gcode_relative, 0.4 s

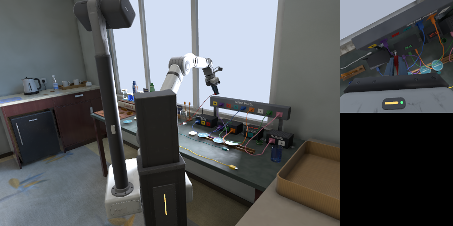R 550 -540 288, 7 -37 -93, -98 -18 0, 12. Base. Camera -815 88 615, 93 -19 -30, -22 -97 -6

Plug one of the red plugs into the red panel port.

G91 G1 X-7.1 Y-42.7 Z-66.3 A-0.4 B0.2 C13.5 S0.0
